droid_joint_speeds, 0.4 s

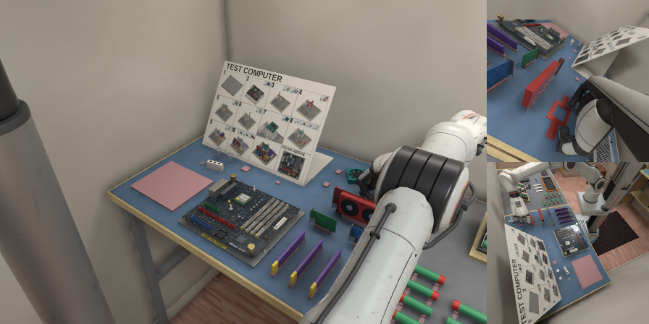R joints -13 57 52 10 94 -128, 693 282 1, -6 -1 -100, -23 97 0, 31, tips 22 30 158, 23 103 159, 9 62 105, -14 57 94, -31 55 85. Torso joints 406. Base. Camera -50 -97 667, 49 67 -56, 79 -61 -4

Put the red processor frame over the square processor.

[0.00, 0.00, 0.00, 0.00, 0.00, 0.00, 0.82, 0.002, 0.012, -0.006, 0.004, -0.017, -0.011, 0.000, 0.000, 0.000, 0.000, 0.000, -0.002, 0.001, 0.000, -0.003, 0.000, 0.000, 0.000, 0.000]
